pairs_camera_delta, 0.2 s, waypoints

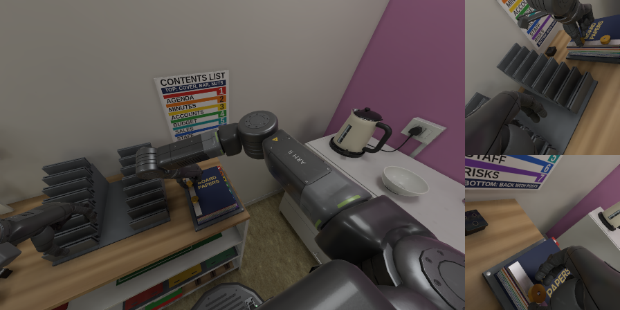R -167 110 621, -1 74 67, 67 -49 55, 32, tips 15 23 124, 24 70 126, 6 70 125, -10 41 66, -22 40 59. L -393 200 392, -1 74 67, -10 67 -74, 62, tips 15 -8 124, 24 -85 125, 6 -85 125, -10 -41 66, -21 -39 60. Base. Camera 577, 1 -74 -67

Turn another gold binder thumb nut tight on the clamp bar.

R: position x=+0 y=+0 z=+1 rotation rx=+0.2 ry=-18.5 rz=-16.9 grip=-1 thumb thumb_x=+0 thumb_y=+0 thumb_z=+0 index index_x=+0 index_y=+0 index_z=+0 middle middle_x=+0 middle_y=-1 middle_z=+0 ring ring_x=+0 ring_y=-1 ring_z=+0 little little_x=+0 little_y=+0 little_z=+1 | L: position x=+0 y=+0 z=+0 grip=+1 thumb thumb_x=+0 thumb_y=+0 thumb_z=+0 index index_x=+0 index_y=+0 index_z=+0 middle middle_x=+0 middle_y=+0 middle_z=+0 ring ring_x=+0 ring_y=+0 ring_z=-1 little little_x=+0 little_y=+0 little_z=-1 | base forward=+0 left=+0 turn_left=+0.0
